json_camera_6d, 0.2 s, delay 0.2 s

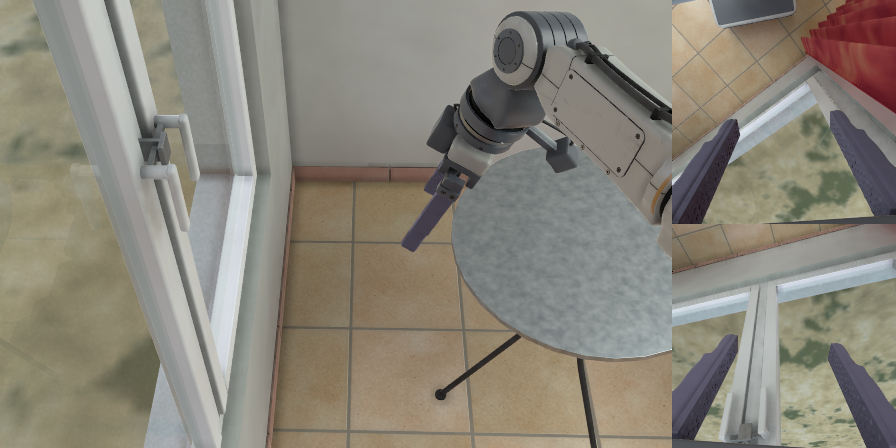R 97 -14 890, -33 57 75, -34 67 -66, 80. L -62 319 518, 2 65 76, -56 63 -53, 80. Camera 2082, -2 -65 -76
{"right": {"position": [0.097, -0.014, 0.890], "rotation": [0.880, 0.475, 0.027, -0.343, 0.672, -0.656], "gripper": 0.080}, "left": {"position": [-0.062, 0.319, 0.518], "rotation": [0.828, 0.414, -0.378, -0.561, 0.634, -0.533], "gripper": 0.080}}

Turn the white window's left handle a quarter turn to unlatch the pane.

{"right": {"position": [0.016, -0.029, 0.970], "rotation": [0.795, 0.532, 0.291, -0.220, 0.700, -0.679], "gripper": 0.080}, "left": {"position": [-0.053, 0.310, 0.526], "rotation": [0.797, 0.447, -0.406, -0.604, 0.610, -0.513], "gripper": 0.080}}
